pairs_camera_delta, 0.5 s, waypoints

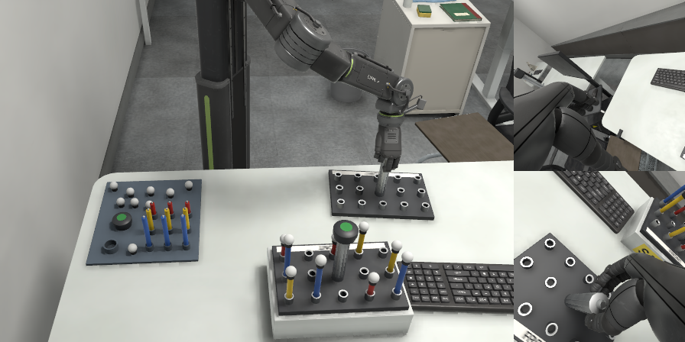R 342 -26 1324, 0 50 87, -2 87 -50, 24, tips 8 19 104, 20 55 105, 4 56 105, -8 35 47, -18 35 43. L 461 -476 1102, -1 76 65, -89 -30 34, 81, tips 13 10 103, 18 -89 104, 3 -90 105, -11 -90 102, -24 -88 86. Base. Camera 957, 1 -76 -64

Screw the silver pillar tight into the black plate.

R: position x=+2 y=+0 z=+0 rotation rx=+0.1 ry=+6.8 rz=+6.2 grip=+14 thumb thumb_x=+2 thumb_y=-7 thumb_z=+0 index index_x=+0 index_y=+8 index_z=+0 middle middle_x=+1 middle_y=+8 middle_z=+0 ring ring_x=+0 ring_y=-1 ring_z=+2 little little_x=+0 little_y=-1 little_z=+1 | L: position x=+1 y=+1 z=+0 rotation rx=+0.0 ry=+0.0 rz=+0.0 | base forward=+0 left=+0 turn_left=+0.0
